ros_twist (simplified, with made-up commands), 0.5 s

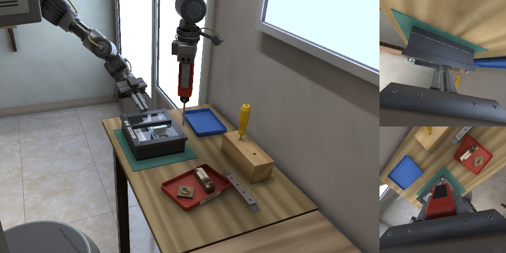R 458 -353 259, 0 0 -100, -77 -64 0, 42. L 457 -146 79, -9 -88 -47, 100 -10 0, 6. Base. Camera -219 -1026 658, 63 59 -50, 71 -70 6

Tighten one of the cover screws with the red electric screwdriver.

right_twist: {linear: {x: -0.001, y: 0.000, z: -0.001}, angular: {x: 0.00, y: 0.00, z: 0.00}}
right_gripper: {position: 0.032}
left_twist: {linear: {x: -0.001, y: 0.000, z: -0.015}, angular: {x: 0.00, y: 0.00, z: 0.00}}
left_gripper: {position: 0.008}
cmd_vel: {linear: {x: 0.000, y: 0.000}, angular: {z: 0.000}}
